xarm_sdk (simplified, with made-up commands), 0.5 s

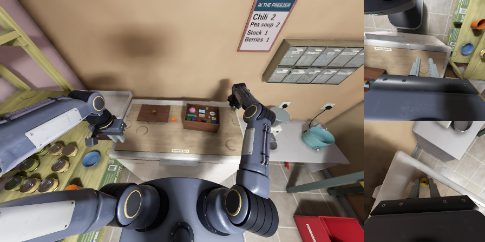R 708 -380 34, 14 -21 -97, -83 -56 0, 23. L 293 288 262, 0 0 -100, 1 100 0, 20. Base. Head 2 53. Camera 47 2 737, 60 2 -80, 4 -100 0
right.set_servo_cartesian([707.6, -380.0, 33.9, 179.9, -14.9, -56.0])
right.set_gripper_position(179)
left.set_servo_cartesian([292.7, 288.2, 262.4, -179.8, -0.1, 179.7])
left.set_gripper_position(155)
base.move(0.0, 0.0, 0.0)
head.move(2.1, 53.1)

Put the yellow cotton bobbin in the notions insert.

right.set_servo_cartesian([668.5, -330.2, 87.5, 179.8, -15.0, -65.2])
right.set_gripper_position(157)
left.set_servo_cartesian([292.7, 288.0, 262.5, -179.8, -0.1, 179.7])
